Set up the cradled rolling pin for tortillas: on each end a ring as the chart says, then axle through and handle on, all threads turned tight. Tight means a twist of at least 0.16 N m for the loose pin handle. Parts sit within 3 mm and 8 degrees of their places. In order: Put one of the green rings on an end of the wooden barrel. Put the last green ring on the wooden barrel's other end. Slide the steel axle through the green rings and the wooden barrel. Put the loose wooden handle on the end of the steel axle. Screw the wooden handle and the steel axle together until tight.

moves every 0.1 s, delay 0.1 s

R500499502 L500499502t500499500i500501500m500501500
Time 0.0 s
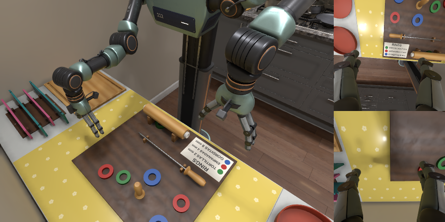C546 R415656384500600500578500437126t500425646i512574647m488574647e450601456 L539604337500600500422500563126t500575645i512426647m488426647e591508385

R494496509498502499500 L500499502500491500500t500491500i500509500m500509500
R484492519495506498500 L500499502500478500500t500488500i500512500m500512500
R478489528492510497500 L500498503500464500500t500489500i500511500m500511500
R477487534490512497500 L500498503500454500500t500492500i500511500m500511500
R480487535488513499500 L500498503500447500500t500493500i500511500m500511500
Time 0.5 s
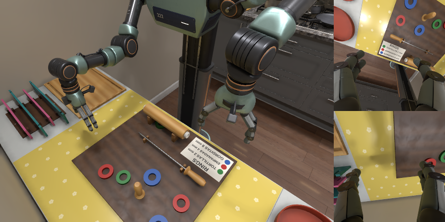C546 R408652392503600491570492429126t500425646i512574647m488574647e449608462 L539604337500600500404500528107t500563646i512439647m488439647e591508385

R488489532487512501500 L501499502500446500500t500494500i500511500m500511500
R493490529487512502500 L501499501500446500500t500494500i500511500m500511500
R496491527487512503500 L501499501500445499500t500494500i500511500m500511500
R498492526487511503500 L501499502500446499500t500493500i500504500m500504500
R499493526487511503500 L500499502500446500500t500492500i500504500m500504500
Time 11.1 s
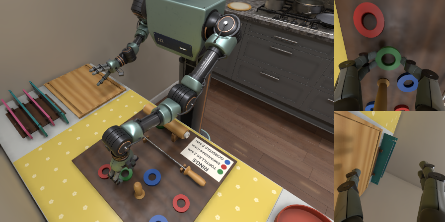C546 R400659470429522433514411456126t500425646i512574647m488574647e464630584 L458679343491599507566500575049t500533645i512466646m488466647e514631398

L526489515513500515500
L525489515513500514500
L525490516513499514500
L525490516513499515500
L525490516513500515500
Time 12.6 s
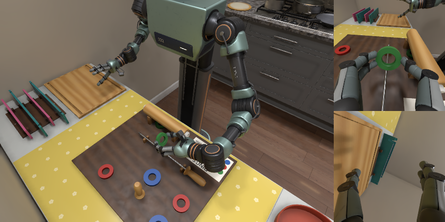C546 R400659470429522433514411456126t500425646i512574647m488574647e464630584 L496662370428537559564500577049t500533645i512466646m488466646e582646400

L523491517513500515500
L523490517513500515500
L519492515511499512500
L514494511508500509500
L508496507504501505500
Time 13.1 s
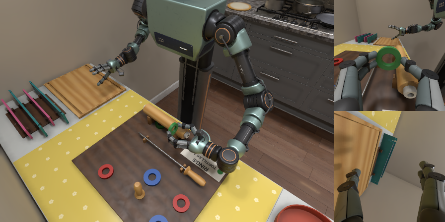C546 R400659470429522433514411456126t500425646i512574647m488574647e464630584 L508657378422504563563500578049t500533645i512466646m488466646e597643406

L503498503502500502500
hold
hold
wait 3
L499499502
hold
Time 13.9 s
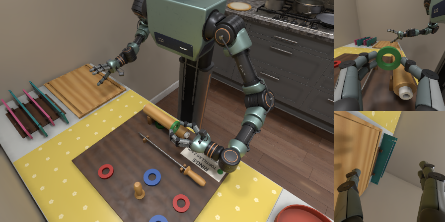C546 R400659470429522433514411456126t500425646i512574647m488574647e464630584 L509656379422500563563499578049t500533645i512466646m488466646e598643407

hold
hold
R500497501 L500497501
R500491501e497490501 L500491501e499492500
R500483501e499482500 L500483500e499483500
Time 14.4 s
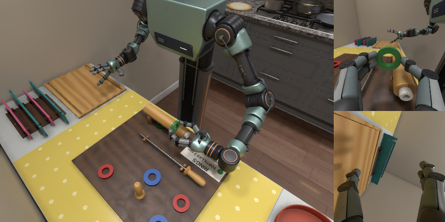C546 R400658470429522433514411456126t500425646i512574647m488574647e463630584 L509656380422500563563499578049t500533645i512466646m488466646e598643408

R500476501e498477501 L501476501e500478499
R501474501e494476502 L501473501e502477499
R501476501e495477502 L500475501e501479499
R500479500e499479500 L500479501e499480500
R500479500e500480500 L500480501e499480500
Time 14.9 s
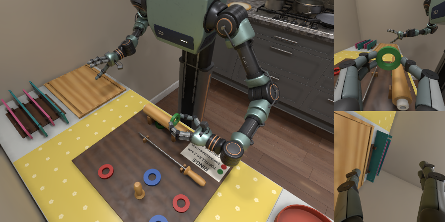C546 R400647470429522433514411456126t500425646i512574647m488574647e461618585 L509644379422500563563500578049t500533645i512466646m488466646e599632407

R500480501e501481500 L501480501e499481500
R500481501e501481500 L501480501e499481500
R500484501e506483498 L501484500e497482501
R501491501e509490497 L500491501e496488502
Re506497498 L500497501
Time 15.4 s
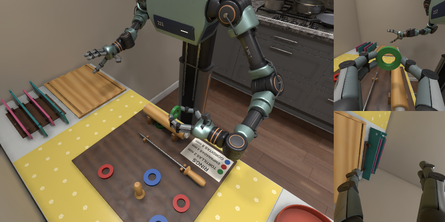C546 R400636470429522433514411456126t500425646i512574647m488574647e462608584 L509634379422500563563499578049t500533645i512466646m488466646e599621407

hold
R500499500
hold
hold
B499503501
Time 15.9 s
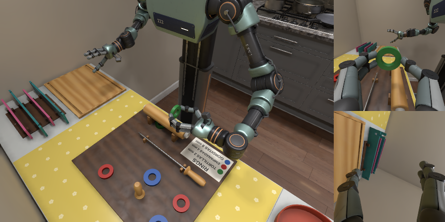C546 R400636470429522433514411456126t500425646i512574647m488574647e464607584 L509633379422500563563499578049t500533645i512466646m488466646e598620408

B498511504
B496521508
B494531511
B491540514
B489548517
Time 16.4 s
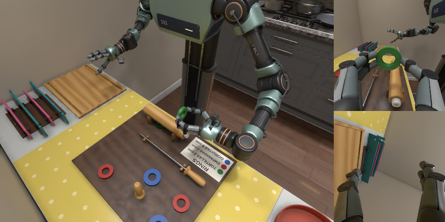C546 R407637464431522431515411456126t500425646i512574647m488574647e469607578 L517633376421500561561499579049t500533645i512466646m488466646e607620405

B488555520
B487560522
B486563524
B486564524
B486565524
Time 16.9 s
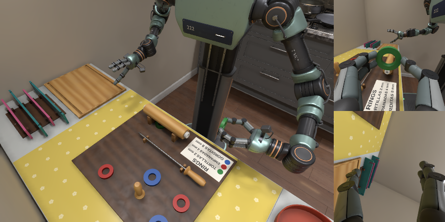C546 R439636441436522426518411457126t500425646i512574647m488574647e491607560 L556633362416500555555499584049t500533645i512466646m488466646e642620399

B485565524
B486562523
B487557521
B488554520
B490546517
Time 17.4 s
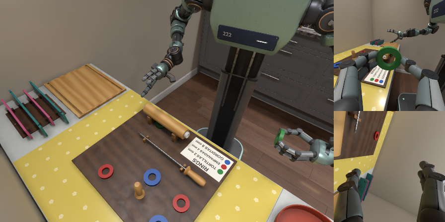C546 R477636418443522421522412459126t500425646i512574647m488574647e517607542 L600634350412500547547500588049t500533645i512466646m488466646e682620394

B492538514
B494529511
B496520508
B498510504
hold
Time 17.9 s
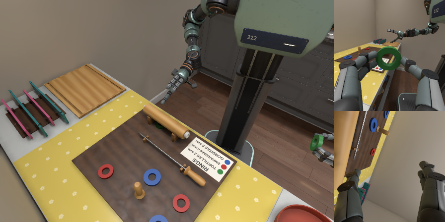C546 R499636407447522418524412460126t500425646i512574647m488574647e532607533 L626634345410500543543500590049t500533645i512466646m488466646e705620394

hold
hold
hold
hold
hold
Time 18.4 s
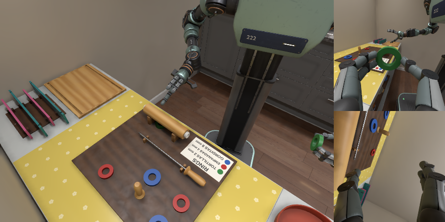C546 R498636407447522418524411460126t500425646i512574647m488574647e533607533 L625633345410500543543499590049t500533645i512466646m488466646e705620394

hold
hold
R500502501
R502514503504500498500
R505528504508500496500
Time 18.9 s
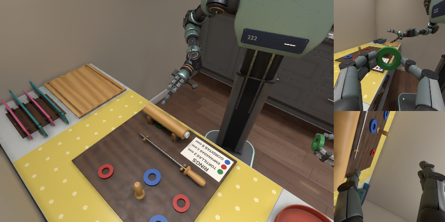C546 R499636407447522418524411460126t500425646i512574647m488574647e534608533 L625633345410500543543499590049t500533645i512466646m488466646e706620394

R506539503511500494500
R504545501513500493500
R500539496512499494500
R496530493510499495500
R496516495506499497500
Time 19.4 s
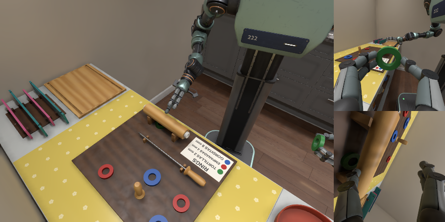C546 R501657407450543425516419444126t500425646i512574647m488574647e546616528 L626633345410500543543500590049t500533645i512466646m488466646e706620394

R498504499
hold
hold
R500499501
hold
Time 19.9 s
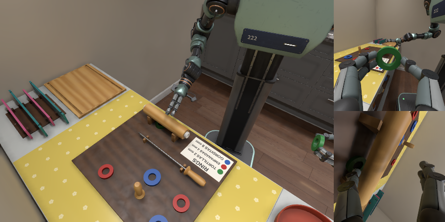C546 R500661406452548427514422439126t500425646i512574647m488574647e546619525 L625633345410500543543499590049t500533645i512466646m488466646e706620394

R499500501
hold
R499500501
hold
R500499501
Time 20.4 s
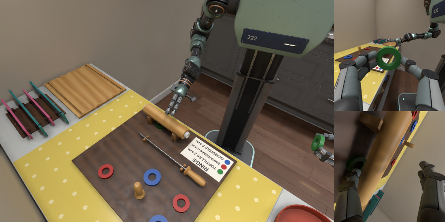C546 R499661406452548427514422439126t500425646i512574647m488574647e545619525 L625633345410500543543499590049t500533645i512466646m488466646e706620394

hold
R497503499500501500500
R492511496500504500500
R490514493500504500500
R491512493500503501500
R493509494
R494506496
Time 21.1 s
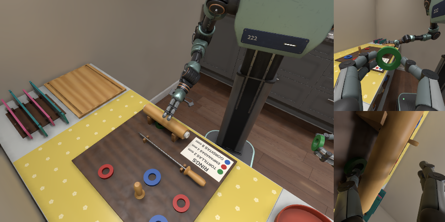C546 R496666403449548429512422439126t500425646i512574647m488574647e548624519 L625633345409500543543499591049t500533645i512466646m488466646e706620394

R495505496
R495505496
R499503500
R505501507
R510500512
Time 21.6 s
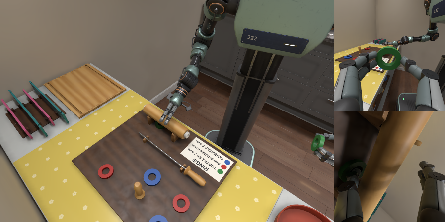C546 R493670401448548429512422439126t500425646i512574647m488574647e548626516 L625633345410500543543499590049t500533645i512466646m488466646e706620394

R512500514
R512499514
R511499514t500498499
R511500513
R510500512
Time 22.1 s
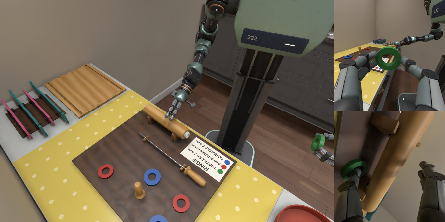C546 R499670407448548429512422439126t500426646i512574647m488574647e553622522 L626633345410500543543499590049t500533645i512466646m488466646e706620394

R508500510
hold
R502495504t500508500i500492500m500492500
R505486506501499499500t500512500i500488500m500488500
R505485508504496500500t500511500i500489500m500489500
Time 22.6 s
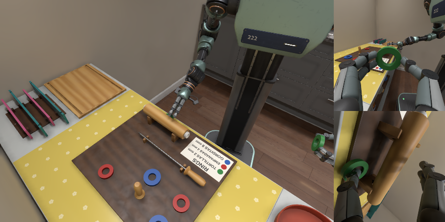C546 R503669411448548429512422439126t500427646i512572647m488572647e557619525 L626633345410500543543500590049t500533645i512466646m488466646e706620394

R502493506508492500500t500508499i500490499m500490499
R500499504511489500500t500507500i500489500m500489500
R499502503513488500500t500506500i500489500m500489500
R499502503514487500500t500506500i500488500m500488500
R499501503514487500500t500507500i500489500m500489500
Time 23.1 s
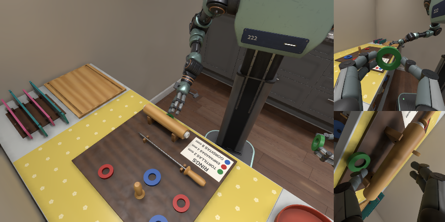C546 R504666414459559431522433429094t500442646i512553647m488553647e540612531 L626633345410500543543500590049t500533645i512466646m488466646e706620394

R499501504514487500500t500507500i500496500m500496500
R500502503513488500500t500508500i500495500m500495500
R500502503513488500500t500509500
R500502504514487500500t500501500i500496500m500496500
R499501503513487500500t500512499i500487499m500487499
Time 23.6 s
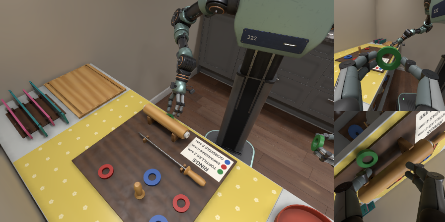C546 R505668416474576440541453422073t500453646i512543647m488543647e515603528 L625633345410500543543499590049t500533645i512466646m488466646e706620394

R499502503513488500500t500502500i500499500m500499500
R498502504514488500500t500503500i500499500m500499500
R498502505513487499500t500498500i500506500m500506500
R497502506513487499500
R495502507513487499500
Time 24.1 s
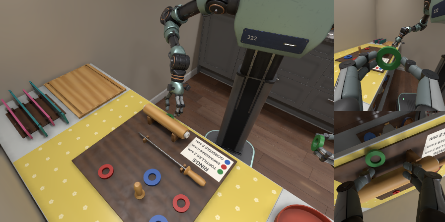C546 R504669418486588455558471424063t500458646i512538647m488538647e502599520 L625633345410500543543499590049t500533645i512466646m488466646e706620394

R492502509511488499500
R488502513509490499500
R489501512506493498500
R495500506
hold
